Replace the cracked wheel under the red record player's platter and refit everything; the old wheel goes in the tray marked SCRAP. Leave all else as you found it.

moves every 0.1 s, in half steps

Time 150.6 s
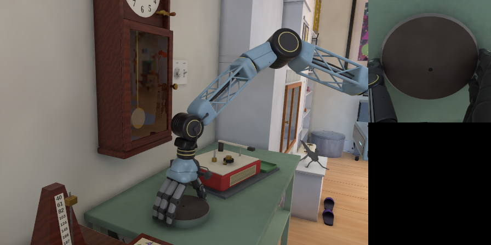C511 R502612466498600497431496427152t500400671i530595675m500601671r470596675e589480515

R500468500
R500454500
R498442501
R498422501
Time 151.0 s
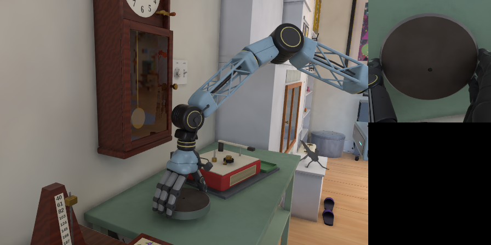C511 R502604466497600497432496427152t500399670i530595675m500600671r470595675e591475516

R501404502
R504392507
R507396519
R514416536
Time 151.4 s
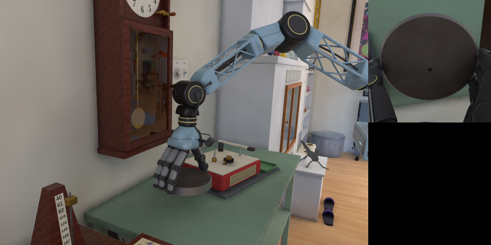C511 R503584468497600497432495427152t500399670i530595675m500600671r470595675e597464518

R524436555500502500500
R535460577
R540478592
R545492601e539456554
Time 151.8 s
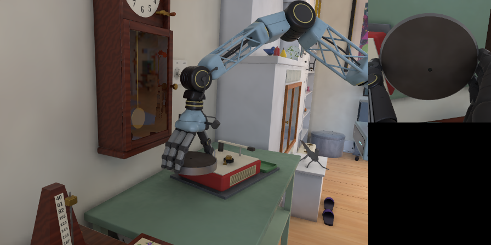C511 R509575482496600497431495428152t500399670i530595675m500600671r470595675e604453528

R545496603
R547494602t500523510m500486506
R546496604
R546496604
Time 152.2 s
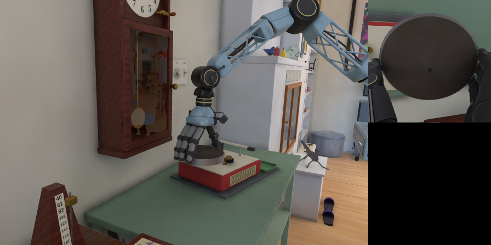C511 R519575503496600497431495428152t500398670i530594675m500600672r470595675e613445540

R545496603
R547496602
R545496603500500500500
R543498597
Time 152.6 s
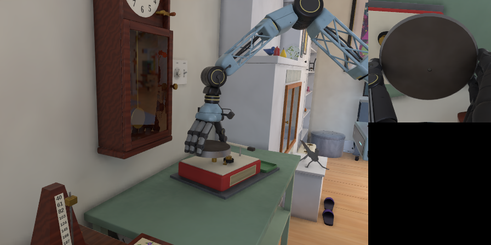C511 R528575525496600497431495428152t500398670i530594675m500600672r470594675e622439551

R538500588
R531506565e524500551
R521510541e514510545
R508510521e504510525
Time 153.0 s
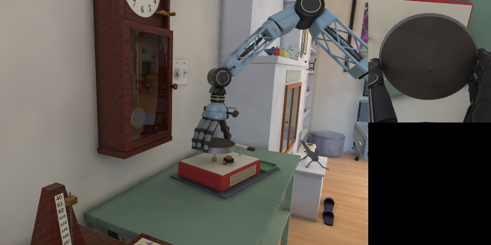C511 R535576539496600497431495428152t500398670i530594675m500600672r470594675e627439561

R501504506e500504504
Re499500498
hold
hold
R502498499
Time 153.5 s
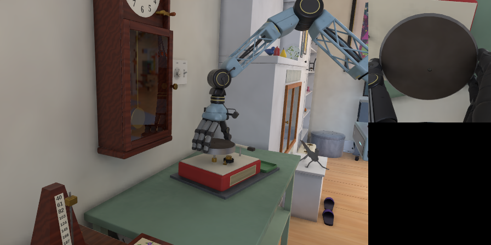C511 R535577540497600497431495428152t500398670i530594675m500600672r470594675e627439561

R504500500t500523510i500484506m500486506r500487505
R504502500
R502504499
R502506499
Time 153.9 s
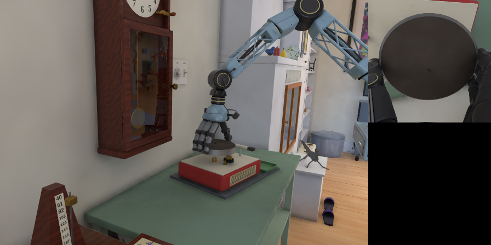C511 R535578540497600497431495428152t500397670i530593676m500599672r470594675e627439561

R502508499
R502510499
R500510500
R500510500
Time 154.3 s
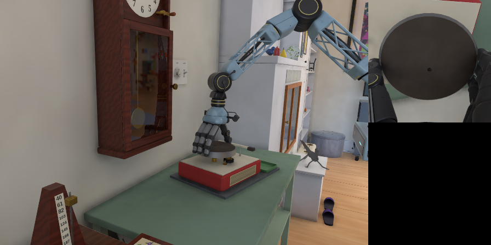C511 R535581540497600497431495428152t500397670i530593676m500599672r470594675e626440561

R501508502
R501510502
R501510502
R503510501
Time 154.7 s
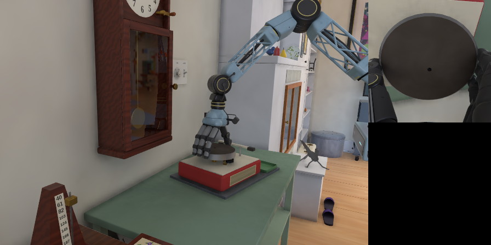C511 R535583540497600497431495428152t500397670i530594676m500599672r470594675e625442562

R503508501
R500508500
R500510500
R500510500
